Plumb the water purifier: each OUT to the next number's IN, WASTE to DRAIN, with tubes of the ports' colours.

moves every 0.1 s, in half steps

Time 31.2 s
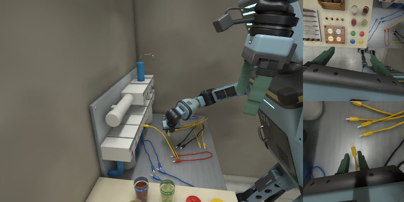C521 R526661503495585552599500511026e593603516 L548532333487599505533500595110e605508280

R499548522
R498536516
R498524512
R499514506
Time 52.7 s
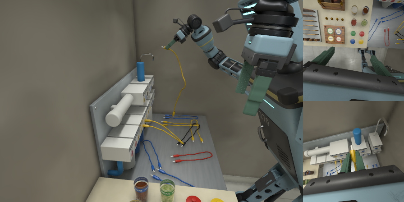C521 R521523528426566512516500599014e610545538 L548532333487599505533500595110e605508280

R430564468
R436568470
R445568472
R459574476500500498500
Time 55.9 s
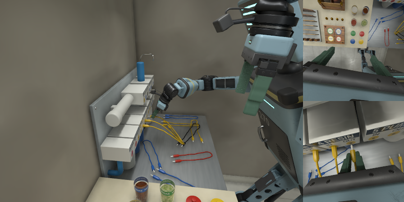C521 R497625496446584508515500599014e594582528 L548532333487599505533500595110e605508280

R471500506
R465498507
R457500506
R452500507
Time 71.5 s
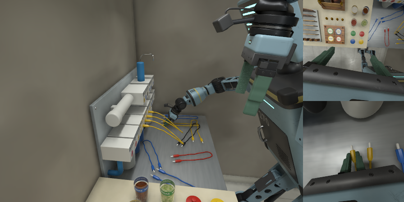C521 R521668542445583503505500600014e621589540 L548532333487599505533500595110e605508280

R508454499
R522436499
R537430495
R550430493
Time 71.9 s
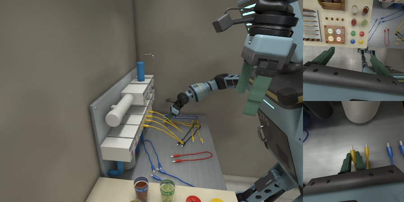C521 R525655541444583503505500600014e628582544 L548532333487599505533500595110e605508280

R556438490
R556440492500502500500
R550438493
R541432496500502500500
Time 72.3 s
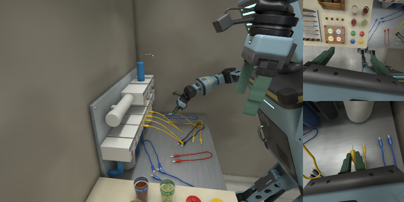C521 R537641539444583504506499600014e641572547 L548532333487599505533500595110e605508280

R533428499500502502500
R522424501499502504500
R514420504499502506500
R507416507499502506500
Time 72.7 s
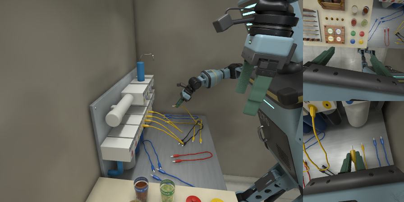C521 R543625540442581505508500600014e650565548 L548532333487599505533500595110e605508280

R503414508499502506500
R501414508501502506500
R501416508501502506500
R501414508501502506500
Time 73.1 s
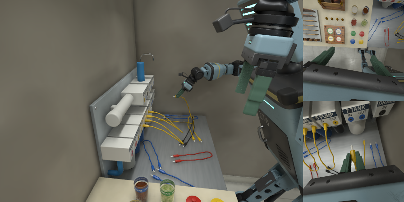C521 R544606541438578506510500600014e654561547 L548532333487599505533500595110e605508280

R503410510501504506500
R503406508501504506500
R503400508501502508500
R503392510501502508500
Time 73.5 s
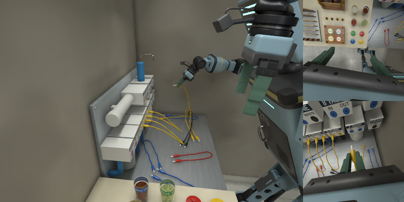C521 R544585543434575508512500599014e656559547 L548532333487599505533500595110e605508280

R502384512501504508500
R502378512503504510500
R504374513503504510500
R504374513501504510500e447502502
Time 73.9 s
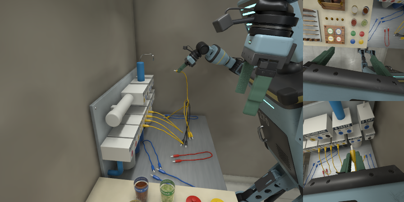C521 R546559546429570510514500599014e651559548 L548532333487599505533500595110e605508280

R502380512501504508500e443492502 Le500500500
R501406508503502507500e452488499
R501428506503502507500
R501462504
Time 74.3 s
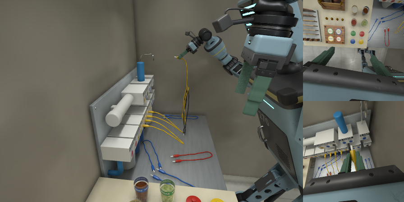C521 R546538547426566512516500599014e640557548 L547532333487599505533500595110e605508280

hold
hold
R500500498
hold
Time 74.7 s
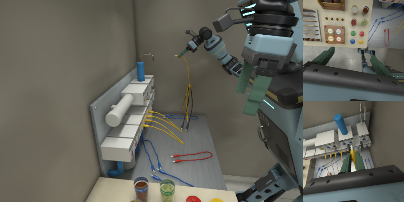C521 R546537548425565512516500599014e640557548 L548532333487599505533500595110e605508280

hold
R500500500
hold
hold
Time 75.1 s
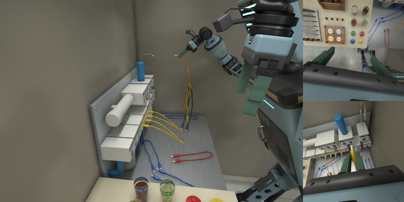C521 R546537548425565512516500599014e640557548 L548532333487599505533500595110e605508280

hold
hold
hold
hold
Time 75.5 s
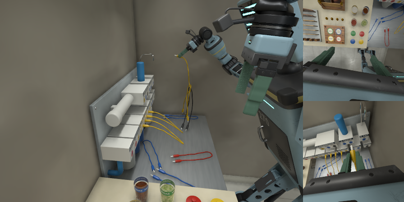C521 R546537548425565512516500599014e640557548 L548532333487599505533500595110e605508280

hold
hold
hold
hold
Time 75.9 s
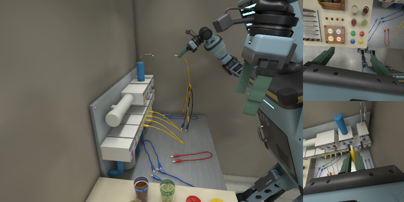C521 R546537548425565512516500599014e640557548 L548532333487599505533500595110e605508280

hold
hold
hold
hold
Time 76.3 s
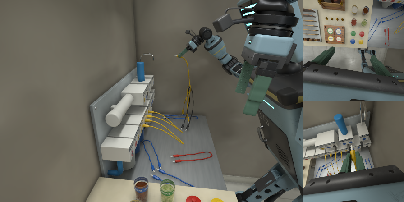C521 R546537548425565512516500599014e640557548 L548532333487599505533500595110e605508280

hold
hold
hold
hold
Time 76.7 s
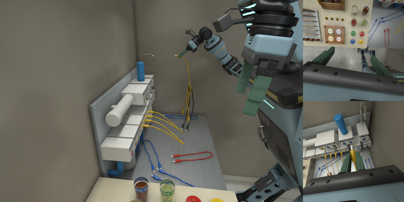C521 R546537548425565512516500599014e640557548 L548532333487599505533500595110e605508280

hold
hold
hold
hold
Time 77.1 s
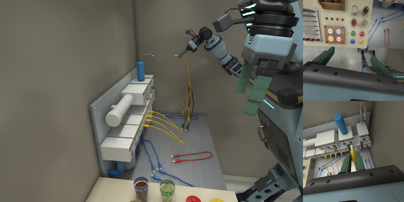C521 R546537548425565512516500599014e640557548 L548532333487599505533500595110e605508280

hold
hold
hold
hold
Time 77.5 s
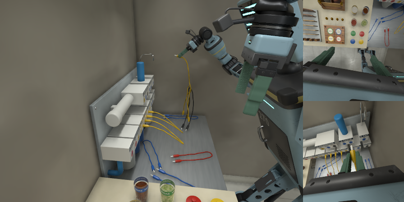C521 R546537548425565512516500599014e640557548 L548532333487599505533500595110e605508280

hold
R503490492
R505478482
R507466469
